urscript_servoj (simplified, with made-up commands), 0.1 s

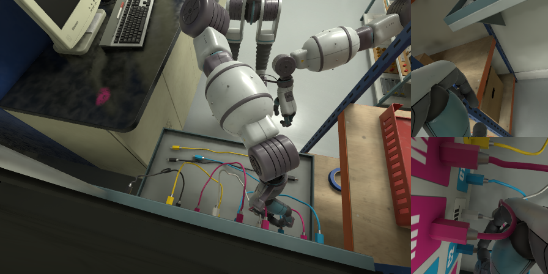R joints 73 -4 -55 35 48 -65 150, 944 134 907, 50 68 -54, -17 -54 -82, 0, tips 22 53 133, 27 70 135, 9 56 78. L joints 43 47 -86 115 2 -85 110, 454 177 704, 0 0 -100, -88 -48 0, 16, tips 24 -32 133, 25 -84 135, 9 -54 93. Torso joints 555. Base. Camera 1015 -30 1539, -45 -14 -88, -15 99 -7
right: servoj([1.2825, -0.0679, -0.9652, 0.6045, 0.8356, -1.1353, 2.6204])
right: rq_move(255)
right: set_thumb([0.022, 0.053, 0.133])
right: set_index([0.027, 0.070, 0.135])
right: set_middle([0.009, 0.056, 0.078])
left: servoj([0.7557, 0.8174, -1.4994, 2.0103, 0.0301, -1.4873, 1.9222])
left: rq_move(220)
left: set_thumb([0.024, -0.032, 0.133])
left: set_index([0.025, -0.084, 0.135])
left: set_middle([0.009, -0.054, 0.093])
set_torso([0.555])
set_base([0.000, 0.000, 0.0000])

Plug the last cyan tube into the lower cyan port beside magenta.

right: servoj([1.2832, -0.0688, -0.9629, 0.5976, 0.8390, -1.1378, 2.5941])
right: set_thumb([0.029, 0.079, 0.116])
right: set_index([0.032, 0.045, 0.118])
left: servoj([0.7552, 0.8157, -1.4998, 2.0067, 0.0322, -1.4856, 1.9213])
left: rq_move(219)
left: set_middle([0.009, -0.054, 0.094])
set_base([0.000, 0.000, -0.0003])
